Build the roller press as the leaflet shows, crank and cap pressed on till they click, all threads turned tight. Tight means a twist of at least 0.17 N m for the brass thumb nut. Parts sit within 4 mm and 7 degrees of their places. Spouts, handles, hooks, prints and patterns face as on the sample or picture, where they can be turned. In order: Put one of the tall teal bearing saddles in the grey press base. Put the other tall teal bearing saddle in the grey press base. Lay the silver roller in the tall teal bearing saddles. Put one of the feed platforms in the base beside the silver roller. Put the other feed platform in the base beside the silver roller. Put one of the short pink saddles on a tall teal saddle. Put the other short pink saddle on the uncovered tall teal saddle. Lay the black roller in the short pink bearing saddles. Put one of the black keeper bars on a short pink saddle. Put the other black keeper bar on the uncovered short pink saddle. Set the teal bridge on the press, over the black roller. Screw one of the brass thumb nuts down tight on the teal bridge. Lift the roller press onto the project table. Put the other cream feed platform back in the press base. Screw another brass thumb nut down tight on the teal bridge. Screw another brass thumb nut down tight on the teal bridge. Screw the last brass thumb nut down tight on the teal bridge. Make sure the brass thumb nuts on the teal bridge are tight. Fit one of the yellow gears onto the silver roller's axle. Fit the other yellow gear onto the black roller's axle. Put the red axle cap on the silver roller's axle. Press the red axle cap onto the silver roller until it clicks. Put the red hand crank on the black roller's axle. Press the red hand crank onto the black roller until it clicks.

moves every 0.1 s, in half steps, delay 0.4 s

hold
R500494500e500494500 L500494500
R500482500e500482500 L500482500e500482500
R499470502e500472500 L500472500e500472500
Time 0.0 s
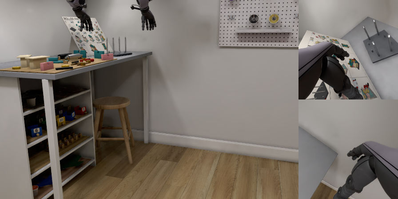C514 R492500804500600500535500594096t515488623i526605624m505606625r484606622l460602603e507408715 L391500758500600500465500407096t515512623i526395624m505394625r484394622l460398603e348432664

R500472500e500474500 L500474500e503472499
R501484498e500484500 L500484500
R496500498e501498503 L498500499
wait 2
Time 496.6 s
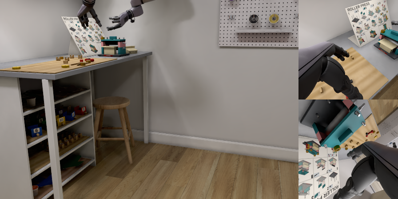C514 R430490780400507504502564423096t515488623i526604625m505607625r489540566l473538559e545430773 L419494672527590533581497442096t515510624i526396625m505396626r489460566l473462559e494421610

R529498532542456474500
R530500530541456471500
R531506531541456467500
R530520530540456464500
R528534529536456462500
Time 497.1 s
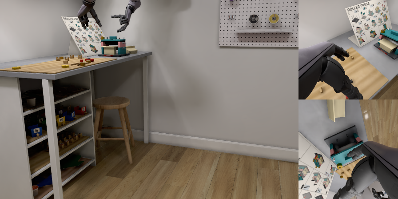C514 R439491788410533471541585467096t515488623i526604625m505607625r489540566l473538559e546424788 L419494672527590533581497442096t515510624i526396625m505396626r489460566l473462559e494421610

R526546528536458460500
R527552527535462457500
R527556522533464452500
R528558520532466449500
R524558519529470450500
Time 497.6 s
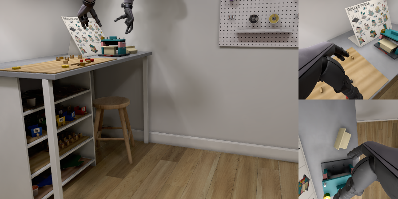C514 R448497797442570458569570520096t515488623i526604625m505607625r489540566l473538559e537434783 L419494672527591532581497442096t515510624i526396625m505396626r489460566l473462559e494421610

R523560516526474452500
R519554512521482461500
R513544509518486469500
R509532504512490479500
R505522503507494486500
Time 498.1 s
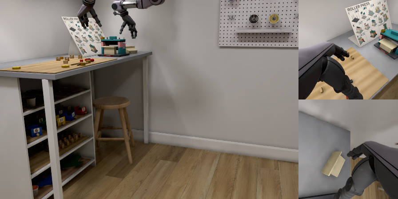C514 R458512805490595472578525558096t515488623i526604625m505607625r489540566l473538559e512450759 L419494672527591532581497442096t515510624i526396625m505396626r489460566l473462559e494421610

hold
R500504500
hold
hold
hold
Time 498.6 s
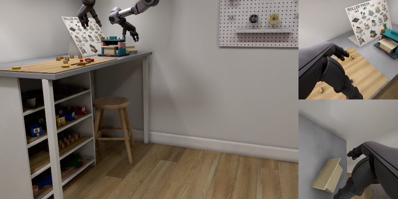C514 R462521808514598484574500567096t515488623i526604625m505607625r489540566l473538559e502452753 L419494672527591533581497442096t515510624i526396625m505396626r489460566l473462559e494421610

hold
hold
R502502501
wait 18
R501510498502500501500
R504524496502498501500
R508536493
R508540493
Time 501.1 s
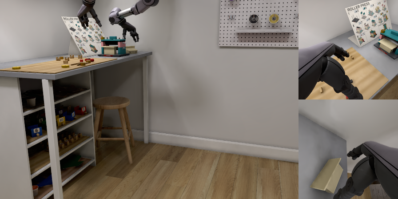C514 R462522808514598484574500567096t515488623i526604625m505607625r489540566l473538559e501452753 L419494672527590533581497442096t515510624i526396625m505396626r489460566l473462559e494421610

R505540494502500501500
R503536495
R503530495
R503528495
R504522497
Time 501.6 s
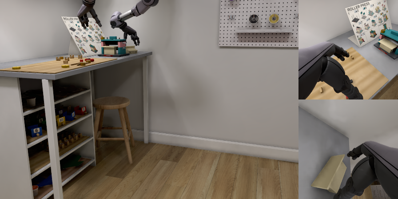C514 R464530807514598485574500568096t515488623i526604625m505607625r489540566l473538559e501452753 L419494672527591533581497442096t515510624i526396625m505396626r489460566l473462559e494421610

R504518497t500508502i500498501m500497501
R503512499t500511502i499495501m500494501
R501508498m500495500
R500504500t500506500i500496500m500496500
Rt500504500i500497500m500496500
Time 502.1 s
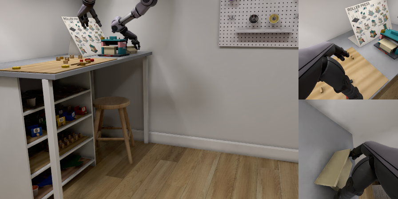C514 R465537805514598485574500568096t515488623i526604625m505607625r489540566l473538559e499453753 L419494672527591533581497442096t515510624i526396625m505396626r489460566l473462559e494421610

Rt500504500i500497500m500495500
Rt500501500i500496500
Ri500501500m500496500
Rm500495500
Ri500501500m500501500
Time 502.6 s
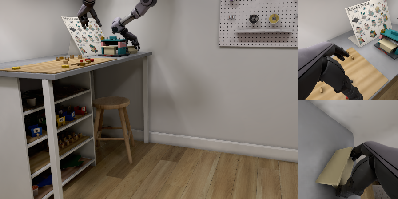C514 R465539805514598485574500568083t515500624i525597626m505599626r489540566l473538559e498453753 L419494672527590533581497442096t515510624i526396625m505396626r489460566l473462559e494421610

Rt500510501i500495501m500497500r500500499
Rt500518501i499491501m500493500r500500497l500500498
Rt501522500i499489501m500489500
Rr500500497l500500497
Rr500500497
R500498500l500500498
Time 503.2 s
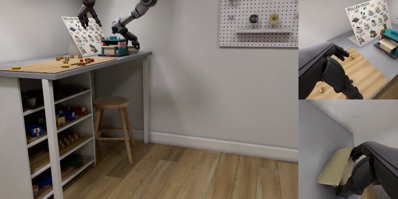C514 R465539805514598485574500568080t515501625i525596626m505596625r489540565l473538559e498453753 L419494672527590533581497442096t515510624i526396625m505396626r489460566l473462559e494421610

R500488500r500500497l500500498
R500476500
R500462500r500501497l500501498
R498452499497498501500
R496458500484492501500
R495466502469484505500r500501499l500501498
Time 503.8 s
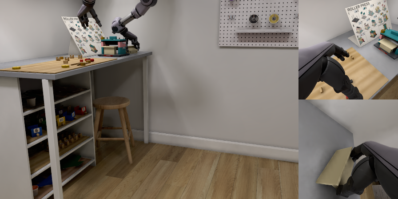C514 R465538805514598485574500568078t514502625i525595626m505595626r489540560l473538555e499453753 L419494672527590533581497442096t515510624i526396625m505396626r489460566l473462559e494421610

R491474505454474508500
R489484504444468510500
R485488504441464516500
R483490503440464522500
R487490500443466525500
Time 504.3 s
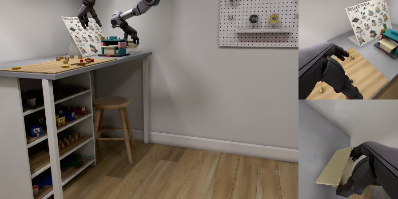C514 R464527805513596475569509571078t514502625i525595626m505595626r488542557l473539553e504452754 L419494672527590533581497442096t515510624i526396625m505396626r489460566l473462559e494421610

R485490499446466529500
R486492497447466534500
R486494497448466541500
R486496497455470547500
R484498497459472551500
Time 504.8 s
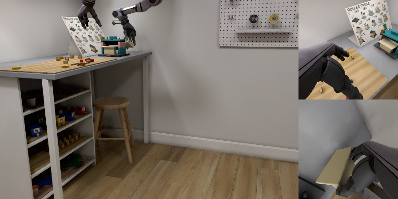C514 R461523803515573434540557572078t515502625i525595626m505595626r488542557l472539551e509450771 L419494672527590533581497442096t515510624i526396625m505396626r489460566l473462559e494421610

R483500494465476558500
R483500494469480563500
R485502495477484565500
R485504495483488565500
R486506493491492569500
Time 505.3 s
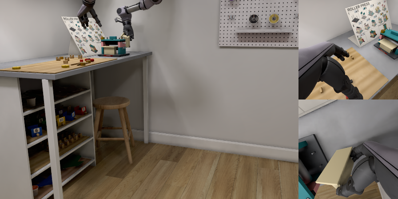C514 R457521801518544412492590544078t515502625i525595626m505595626r488542557l472539551e512444788 L419494672527590533581497442096t515510624i526396625m505396626r489460566l473462559e494421610

R486508493498498572500
R487512491508504571500
R487514489515510570500
R489514486524516565500
R489516486528520561500t503521500r500501499l500501499
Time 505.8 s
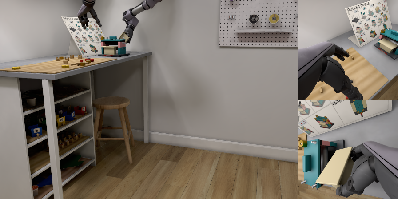C514 R452521799509534406435574520078t515502625i525595626m505595626r488542557l472539551e515440795 L419494672527590533581497442096t515510624i526396625m505396626r489460566l473462559e494421610

R492520485527520545500
R491522487521516530500
R495520488511508514500
R495518488
R496514489
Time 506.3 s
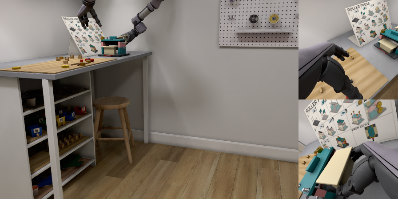C514 R447524796478544413408519533078t515502625i525595626m505595626r488543556l472540551e519439793 L419494672527590533581496442096t515510624i526396625m505396626r489460566l473462559e494421610

R497508492
R499504497
hold
hold
hold
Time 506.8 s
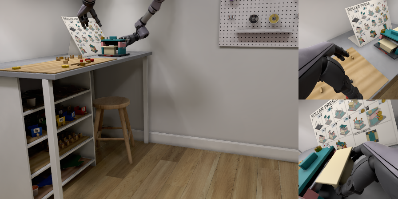C514 R445529793465548420409502541078t515502625i525595626m505595626r488543556l472540550e518442789 L419494672527591533581497442096t515510624i526396625m505396626r489460566l473462559e494421610

R498504495
R496510489501500503500
R494510481
R493510479t501521499
R491506478
R490504479502500501500
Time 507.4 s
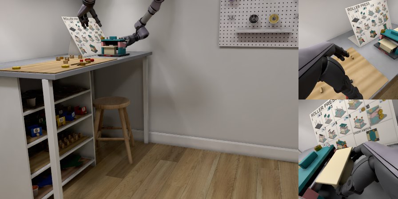C514 R445530792465548420409502541078t515502625i525595626m505595626r488543556l472540550e517442789 L419494672527590533581497442096t515510624i526396625m505396626r489460566l473462559e494421610

R491502482
R493500483
R494500486
R496500489
R496500494
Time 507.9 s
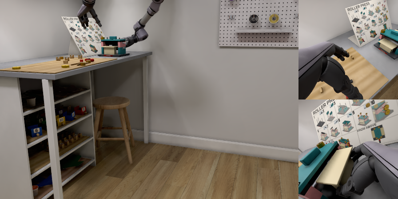C514 R443532787464549420409501541078t515502624i525595626m505595626r488543556l472540550e516444785 L419494672527591533581497442096t515510624i526396625m505396626r489460566l473462559e494421610

R497500496
hold
hold
hold
R500500500
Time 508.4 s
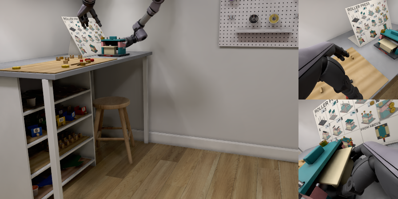C514 R441532783464549420409500541078t515502624i525595626m505595626r488543556l472540550e516445783 L419494672527590533581497442096t515510624i526396625m505396626r489460566l473462559e494421610

R500504500
R500506500
R498508499
R501512498
R500512500
R499510502
R499510502
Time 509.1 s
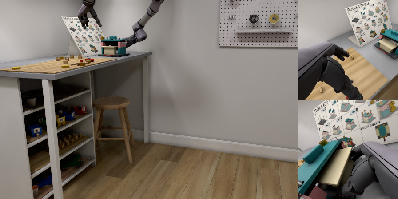C514 R441533783464549420409500541078t515502624i525595626m505595626r488543556l472540550e515445783 L419494672527591533581497442096t515510624i526396625m505396626r489460566l473462559e494421610

R499508502
R499506502
R500504500
R500504500
hold
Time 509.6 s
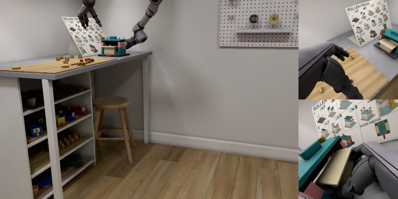C514 R441536783464549420409500541078t515502624i525595626m505595626r488543556l472540550e511446783 L419494672527591533581496442096t515510624i526396625m505396626r489460566l473462559e494421610

hold
hold
R499502502
Rt502516501i500493501m500492500
R498502499t500505500i500498500m500497500
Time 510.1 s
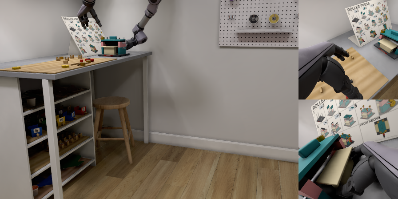C514 R441537783464549420409500541078t515502624i525595626m505595626r488543556l472540550e510447783 L419494672527590533581497442096t515510624i526396625m505396626r489460566l473462559e494421610

Rt499500500i500501500m500501500
Rt499500500
Rt501500500i500501500m500502500
Rt501500500i500501500
Rt501498500i500503500m500505500
Rt500492500i501507499m500509500r500499503l500499503
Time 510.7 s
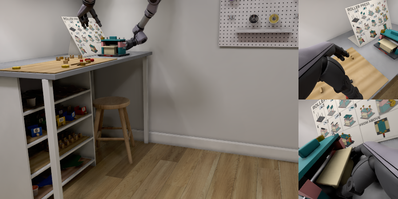C514 R441537783464549420409500541080t514500624i525595626m505595625r488543556l472540550e509447784 L419494672527590533581497442096t515510624i526396625m505396626r489460566l473462559e494421610

Rt500489499i501507499m500513500r500497506l501498505
Rm500512499r500497507l501498506
Ri500502499m500509499r500499506l500499505
Rr500500504l500499504
R500500500
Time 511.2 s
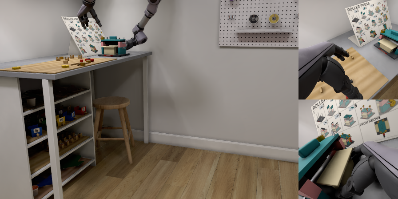C514 R441537783464549420409500541089t515496624i525600626m505599625r488543556l472540551e509447784 L419494672527590533581497442096t515510624i526396625m505396626r489460566l473462559e494421610

Rm500499500r500500502
Ri500505498m500497500
R502500501m500495500
Ri501506498
Ri500505498
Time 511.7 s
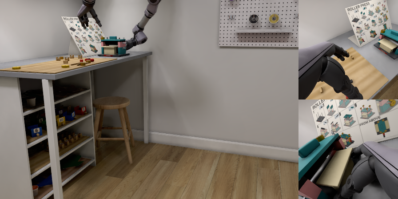C514 R441538783464549420409500541096t515487623i526602626m505612625r489540565l473537559e509447784 L419494672527590533581497442096t515510624i526396625m505396626r489460566l473462559e494421610

R501500503i500503499m500498501
R504500511
R507498517i500499500
R514496527
R516494535
R515492537
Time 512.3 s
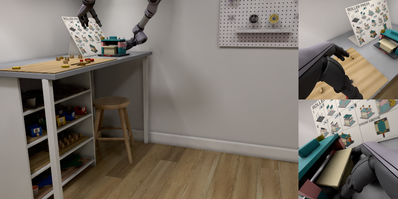C514 R441538783464549420409500541096t515487623i526607624m505607625r489540566l473537559e509447784 L419494672527590533581497442096t515510624i526396625m505396626r489460566l473462559e494421610

R515490534m500501500
R511478523
R505468512
R504466504
R501466503
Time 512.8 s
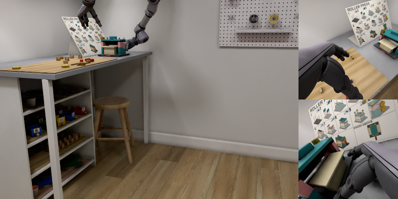C514 R444536790464549420409500541096t515487623i526606624m505606626r489540566l473537559e508445788 L419494672527590533581497442096t515510624i526396625m505396626r489460566l473462559e494421610

R501472503
R502478501
R500484500
R500490500
R500494500
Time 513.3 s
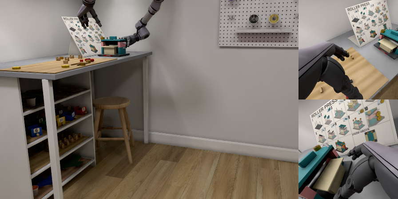C514 R446529794464549420409500541096t515487623i526606624m505607626r489540566l473537559e518441790 L419494672527590533581496442096t515510624i526396625m505396626r489460566l473462559e494421610

R500498500
hold
hold
R500484500t500502501i499493502m500498500
R500466500t500505502i499490502m500495500
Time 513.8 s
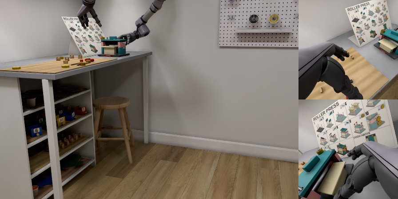C514 R446525794464549420409500541096t515487623i526606624m505607626r489540566l473537559e522439791 L419494672527590533581497442096t515510624i526396625m505396626r489460566l473462559e494421610

R502446501t500508501i499488501m500491500
R502432501t500510501i499489500m500490500
R500430500t500511501i499490500m500489500
R500436500t500509500i499490500m500490500
R498446499i499490500m500490500
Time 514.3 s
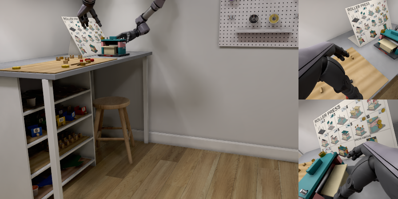C514 R446520794464549420409500541094t515491624i525597626m505603626r489540566l473537559e525437792 L419494672527590533581497442096t515510624i526396625m505396626r489460566l473462559e494421610

R500460500t500502499i499491500m500489500
R500472500t500505500i500496500m500489500
R500482500t500508500i500497500m500495500
Rt500509500m500496500
R500498500t500504500m500499500
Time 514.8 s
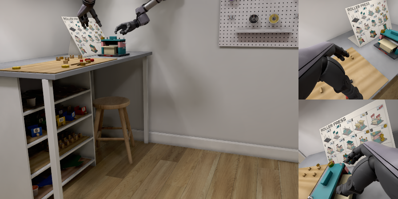C514 R446503794464549420409501541064t515504625i523580626m505586626r489540566l473537559e537425799 L419494672527590533581497442096t515510624i526396625m505396626r489460566l473462559e494421610

Rt500503499i500497499m500496499r500500499
Rt500500499i500500499m500499500r500499500
Rt500503500i500501500
Rt500506500i500499500m500498500 B500506504
Rt501513499i500494500m500494499r500500497l500501498 B502517511
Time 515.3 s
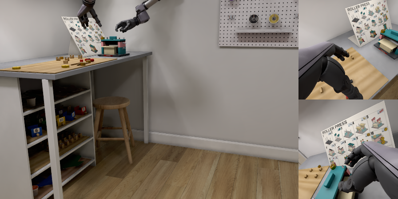C514 R446500794464549420409500541048t515513625i523576626m505577626r489540566l473537559e539421802 L419494672527590533581497442096t515510624i526396625m505396626r489460566l473462559e494421610

Rt500501500i500501500m500501500r500501500l500500501 B503530519
R496500496l500500501 B504542525
B505551531
B506558536
B506562539
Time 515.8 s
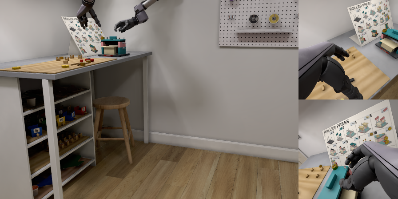C514 R443500790466549420408500539035t516522624i523572625m505572625r489540565l473538558e536421800 L418494667527590533582496443096t515510624i526396625m505396626r489460566l473462559e494421608

B506565540
B505565540
B505563539
B505558536
B505550531
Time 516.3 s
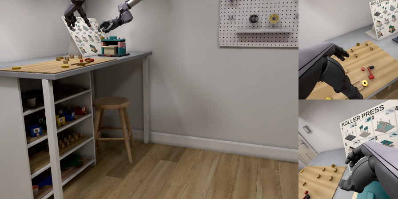C514 R418500758476549416404500527044t515517624i523576625m505576625r489540566l473538560e511421782 L409494634522590536589497454096t515510624i526396625m505396626r489460566l473462559e493421586

B504540525
B503529518
B502516511
hold
hold
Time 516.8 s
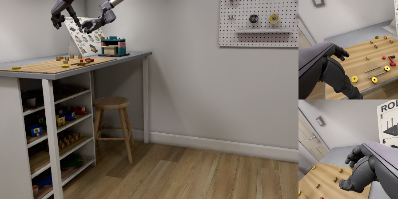C514 R397500722488549413401500514044t515517624i523576625m505576625r489540566l473538560e486421757 L405494598517590539594497466096t515510624i526396625m505396626r489460566l473462559e494421560

hold
hold
hold
hold
R489502495510492503500
